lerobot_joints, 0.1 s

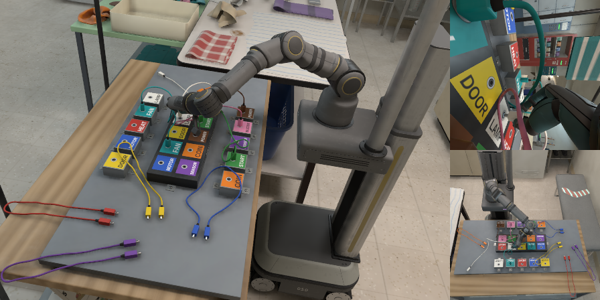R joints -17 58 37 65 86 -87 -115, 584 184 87, 3 -68 -73, 98 -13 17, 3, tips 13 26 105, 17 46 106, 6 38 53. Torso joints 524. Base. Camera 345 1189 780, 6 -77 -63, -98 -15 9
{"j1.pos": -16.9, "j2.pos": 58.4, "j3.pos": 37.5, "j4.pos": 64.8, "j5.pos": 85.7, "j6.pos": -86.6, "j7.pos": -115.0, "grip.pos": 4, "thumb_x.pos": 12.6, "thumb_y.pos": 26.5, "thumb_z.pos": 104.6, "index_x.pos": 16.5, "index_y.pos": 46.4, "index_z.pos": 106.2, "middle_x.pos": 5.6, "middle_y.pos": 37.6, "middle_z.pos": 52.5, "t1.pos": 524.0, "forward.pos": 0.0, "left.pos": 0.0, "turn_left.pos": 0.0}

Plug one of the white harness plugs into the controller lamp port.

{"j1.pos": -16.9, "j2.pos": 58.8, "j3.pos": 37.3, "j4.pos": 64.8, "j5.pos": 85.5, "j6.pos": -86.4, "j7.pos": -114.6, "grip.pos": 0, "thumb_x.pos": 14.4, "thumb_y.pos": 38.8, "thumb_z.pos": 100.8, "index_x.pos": 16.4, "index_y.pos": 32.7, "index_z.pos": 100.8, "middle_x.pos": 5.5, "middle_y.pos": 37.6, "middle_z.pos": 53.0, "t1.pos": 524.0, "forward.pos": 0.0, "left.pos": 0.1, "turn_left.pos": 0.0}
